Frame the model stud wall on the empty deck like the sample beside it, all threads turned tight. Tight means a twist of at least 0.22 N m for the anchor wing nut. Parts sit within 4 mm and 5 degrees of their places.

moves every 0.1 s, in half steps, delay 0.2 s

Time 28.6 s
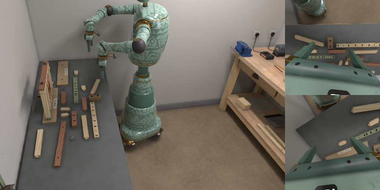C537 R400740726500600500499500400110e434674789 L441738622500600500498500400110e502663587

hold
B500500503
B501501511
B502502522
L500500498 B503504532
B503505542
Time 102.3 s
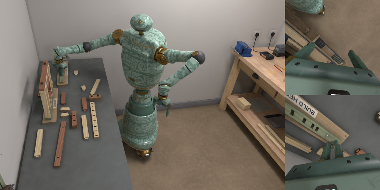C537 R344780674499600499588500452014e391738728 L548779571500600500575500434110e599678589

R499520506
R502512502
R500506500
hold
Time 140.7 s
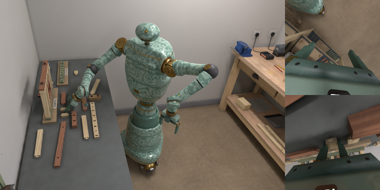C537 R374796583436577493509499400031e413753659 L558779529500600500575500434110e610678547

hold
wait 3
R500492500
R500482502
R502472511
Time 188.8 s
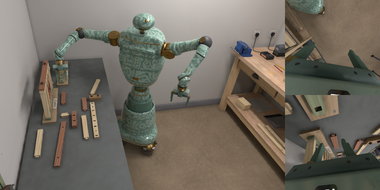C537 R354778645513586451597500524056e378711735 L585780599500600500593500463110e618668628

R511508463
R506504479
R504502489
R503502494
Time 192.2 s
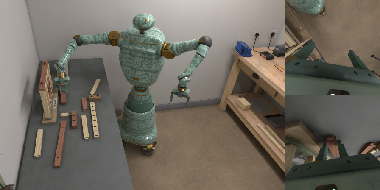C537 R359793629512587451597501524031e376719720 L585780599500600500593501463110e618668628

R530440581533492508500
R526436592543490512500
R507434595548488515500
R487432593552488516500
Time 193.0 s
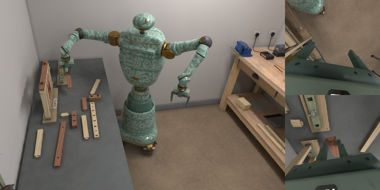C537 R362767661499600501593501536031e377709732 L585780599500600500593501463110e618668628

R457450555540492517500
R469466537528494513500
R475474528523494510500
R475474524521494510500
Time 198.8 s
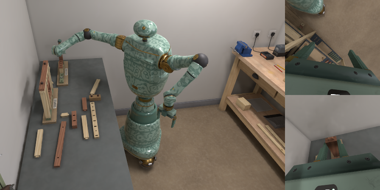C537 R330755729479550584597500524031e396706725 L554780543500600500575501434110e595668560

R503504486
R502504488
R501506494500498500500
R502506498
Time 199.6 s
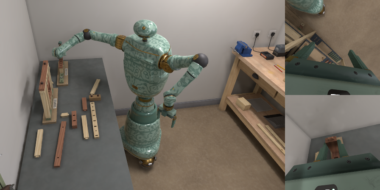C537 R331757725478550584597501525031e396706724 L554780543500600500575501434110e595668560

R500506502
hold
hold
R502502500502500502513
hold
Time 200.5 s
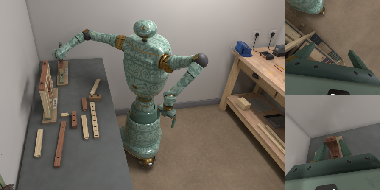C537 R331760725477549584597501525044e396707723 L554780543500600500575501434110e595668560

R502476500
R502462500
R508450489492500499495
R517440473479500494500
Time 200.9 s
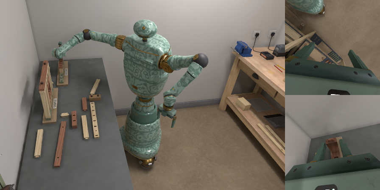C537 R331757725477549584597501525044e396707724 L554780543500600500575501434110e595668560

R531444451465500490500
R545456429453502487500
R554474416448502486500
R557488413446500484500
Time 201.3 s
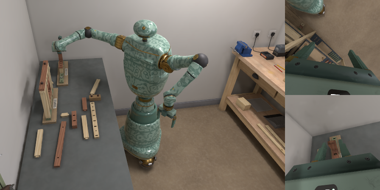C537 R335746720479562576597501525039e398703728 L554780543500600500575501434110e595668560

R554498414444500484500
R554504418442502483500
R552510418442502483500
R551514420442502483500
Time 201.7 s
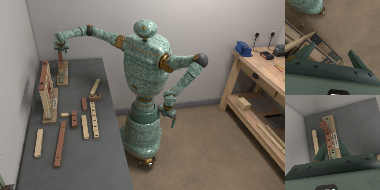C537 R346742701487588545597501525039e400701732 L554780543500600500575501434110e595668560

R551514420442500483500
R552514418442500483500
R552518416442500483500
R552518414442502485500
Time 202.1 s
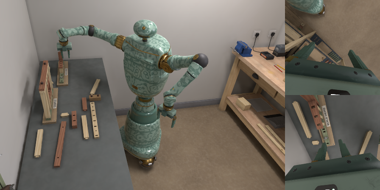C537 R357744684498600505597501524039e402703737 L554780543500600500575501434110e595668560

R555520410442502485500
R560524405442500483500
R562528404448500486500
R562534404459500490500
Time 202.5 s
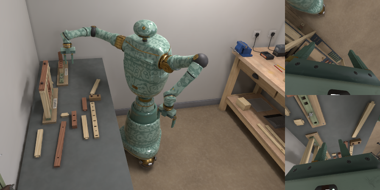C537 R368748665508593464597501524039e406707743 L554780543500600500575501434110e595668560

R562540408475500493500
R561548411489502496500
R560556415e467490449
R557562419498500500500e464488441
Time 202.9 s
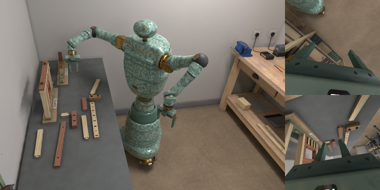C537 R381755645515578439597500524039e406708743 L554780543500600500575501434110e595668560

R552564424e464488430
R549568432e468498429
R543562441e474504432
R535552454e480506441
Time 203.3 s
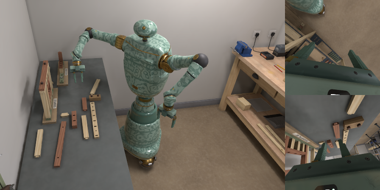C537 R393768627515577438597500524039e398706730 L554780543500600500575501434110e595668560

R525538466e486504453
R516524479
R510514488
R505508495
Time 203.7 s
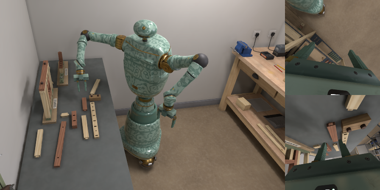C537 R400779617516577438597500524039e394707717 L554780543500600500575501434110e595668560

R503504496
R502504498
R502504498
R502502498
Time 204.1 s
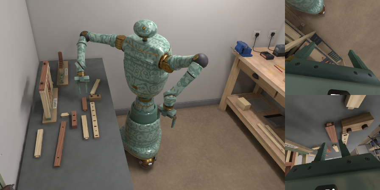C537 R402781615515577438597500524039e393707715 L554780543500600500575501434110e595668560

hold
hold
hold
R500514500
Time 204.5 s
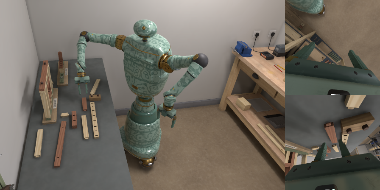C537 R402782614515577438597500524039e393708714 L554780543500600500575501434110e595668560

R502530498
R502546498500500502500
R500552500498500502500
R500546502
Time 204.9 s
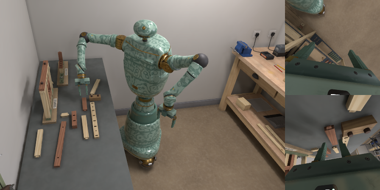C537 R402786614515577438597500524039e393709713 L554780543500600500575501434110e595668560

R500534500
R500520500
R500510502
hold
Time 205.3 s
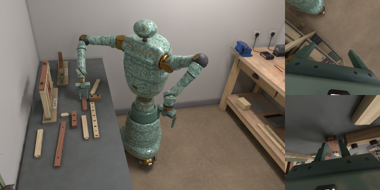C537 R402795614515576437597500524039e392713709 L554780543500600500575501434110e595668560

hold
R500500500500500500461
hold
hold
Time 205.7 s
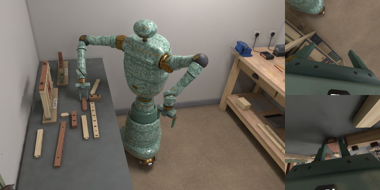C537 R402796614515576437597501524039e392714709 L554780543500600500575501434110e595668560

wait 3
R502492500
R500482502
R496468509
R492458523
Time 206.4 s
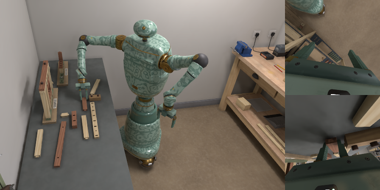C537 R402795614515576437597500524031e392714709 L554780543500600500575501434110e595668560

R481452549
R470452576
R463456593
R459460602502500500500
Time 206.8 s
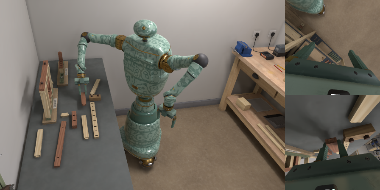C537 R399786622515576437597501524031e394711718 L554780543500600500575501434110e595668560

R458464608508500501500
R455468612518500503500
R455472614535500508500
R455476616551500511500
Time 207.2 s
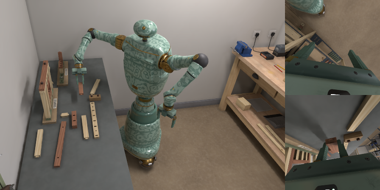C537 R390778644514579440597501524031e404710740 L554780543500600500575501434110e595668560

R453478613558500515500
R456478608560500515500
R459478604562500515500
R459476600562500515500
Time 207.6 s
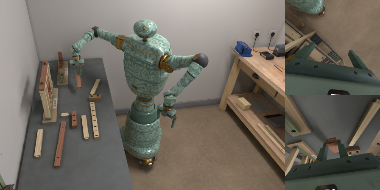C537 R381773668506596471597501524031e410710748 L554780543500600500575501434110e595668560

R460476596562500515500
R460474596562502517500
R460470598562502517500
R459468602560500515500
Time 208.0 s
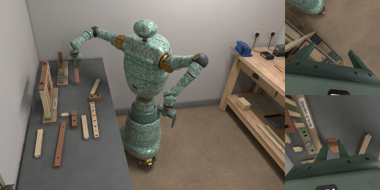C537 R373768690495599516597501524031e408709746 L554780543500600500575501434110e595668560

R456466606560500515500
R455462612560500515500
R453460613552500514500
R454464607541500511500
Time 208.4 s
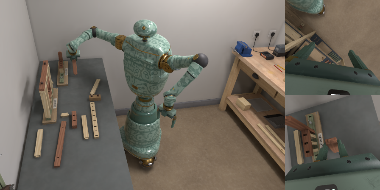C537 R364761712486582556597501524031e407709745 L554780543500600500575501434110e595668560

R467472583525500507500e516510521 Le498500500
R478482555
R489492526
hold
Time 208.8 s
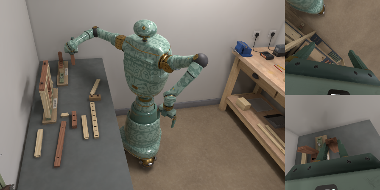C537 R356754732481565574597501524031e410710748 L554780543500600500575501434110e595668560

hold
hold
hold
B503505500
B509513500
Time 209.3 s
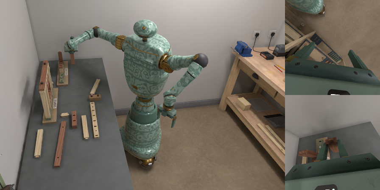C537 R355754734481564574597501524031e411710749 L554780543500600500575501434110e595668560

B516521500
B521528499
B525534499
B527537499
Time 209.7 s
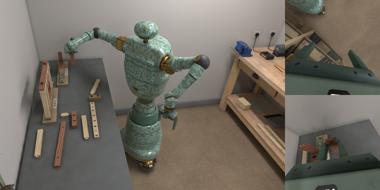C537 R357754727481565574597501524031e412710744 L556780536500600500575500434110e596668554

B528538500
B527537500
B524534499
B520528499
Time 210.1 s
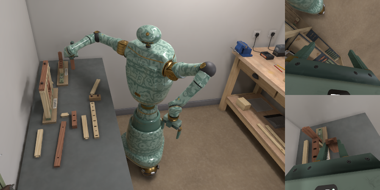C537 R361754707481564574597501524031e417710725 L560780516500600500575501434110e600668535

B515521500
B509512500
hold
hold
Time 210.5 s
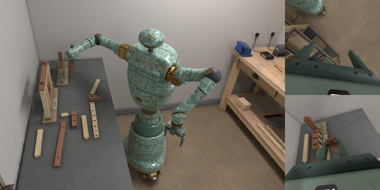C537 R364754694481564574597501524031e420710710 L563780502500600501575501434110e604668520

hold
hold
hold
R483492495
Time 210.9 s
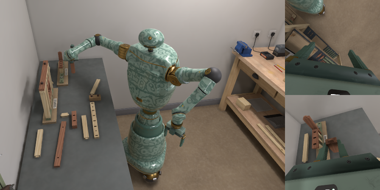C537 R364754694482564574597501524031e421710709 L563780503500600500575500434110e604668519

R459486490
R430480483
R411474476
R411478476
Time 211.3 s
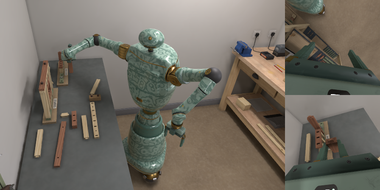C537 R358752693482565574597500523031e418710706 L563780502500600500575501434110e604668519

R426492480
R455512490
R481524494
R494522499
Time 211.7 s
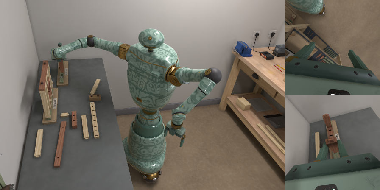C537 R341750688482565574597500523031e409707692 L563780502500600500575501434110e604668519

R498512500
R500506500
hold
R502500500
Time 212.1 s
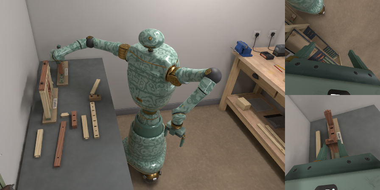C537 R340754688481564574597501524031e408708690 L563780502500600500575501434110e604668519

hold
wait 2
R499500506
R498502512
R497504516
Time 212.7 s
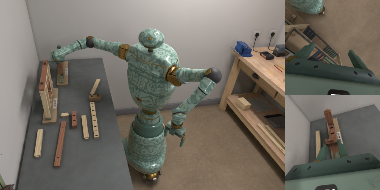C537 R340754688481564574597501524031e408708690 L563780502500600500575501434110e604668519

R497504516
R497506514
R498506512
R499506508
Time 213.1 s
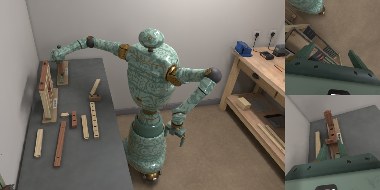C537 R339755691481564574597501524031e408708691 L563780502500600500575501434110e604668519

R501508504
R502510500
R500512500
R500512500
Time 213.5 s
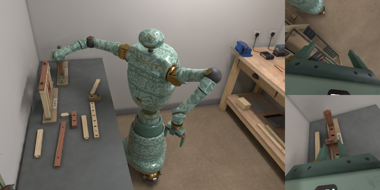C537 R339757692481564574597501524031e409708691 L563780502500600500575501434110e604668519

R500512500
hold
hold
hold
